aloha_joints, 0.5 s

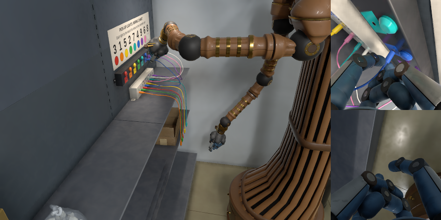R joints 90 29 -135 63 11 -31 -108, 442 -325 381, 30 -2 -95, -82 50 -27, 0, tips 0 28 137, 20 1 179, 0 -24 92, -20 0 178. L joints 10 89 -88 82 59 -61 -93, 866 -193 1166, 58 -33 -75, 82 23 53, 0, tips 0 -29 136, 10 -4 177, 0 26 90, -11 -4 178. Torso joints 398. Base. Camera 379 1309 1641, 23 -85 -48, -97 -23 -5
[0.178, 1.556, -1.544, 1.423, 1.023, -1.069, -1.631, 0.00, 0.000, -0.029, 0.136, 0.010, -0.004, 0.177, 0.000, 0.026, 0.090, -0.011, -0.004, 0.178, 1.568, 0.497, -2.356, 1.096, 0.186, -0.548, -1.881, 0.00, 0.000, 0.028, 0.137, 0.020, 0.001, 0.179, 0.000, -0.024, 0.092, -0.020, 0.000, 0.178, 0.398, 0.000, 0.000, 0.000]

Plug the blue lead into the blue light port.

[0.172, 1.553, -1.541, 1.389, 1.031, -1.058, -1.659, 0.00, 0.000, -0.034, 0.123, -0.002, -0.001, 0.170, 0.000, 0.025, 0.102, 0.003, 0.005, 0.170, 1.563, 0.496, -2.352, 1.092, 0.189, -0.548, -1.883, 0.00, 0.000, 0.035, 0.122, 0.020, 0.000, 0.179, 0.000, -0.023, 0.105, -0.020, 0.000, 0.178, 0.398, 0.000, 0.000, 0.000]
